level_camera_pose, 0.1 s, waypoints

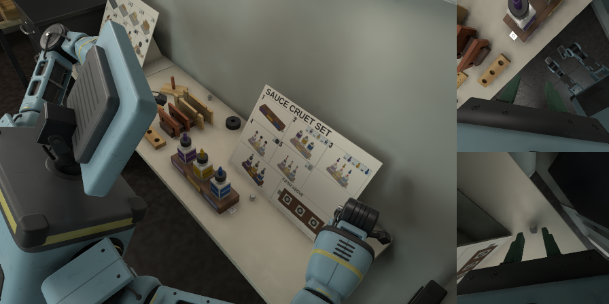R 291 850 403, -1 100 1, 15 1 -99, 36. L -261 726 752, 0 100 0, -31 0 -95, 50. Base. Camera 897, 1 73 68, 100 -1 0
R573712351499600501515501401036 L435681438500600500469500405050 B500500500

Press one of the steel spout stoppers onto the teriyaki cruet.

R573719350500600501515501401036
